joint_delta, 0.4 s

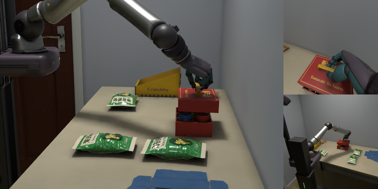R joints 26 64 -20 57 73 57 -56, 691 -256 156, 5 47 -88, 99 -11 0, 9, tips 15 33 124, 23 57 126, 6 57 125, -10 42 56, -22 42 51. Torso joints 726. Base. Camera 472 -1602 458, 2 97 -24, 100 -2 0

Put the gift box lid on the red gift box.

R510493517539520491458491t501513496i499493498m500493497r500500500l501499501 B500500500
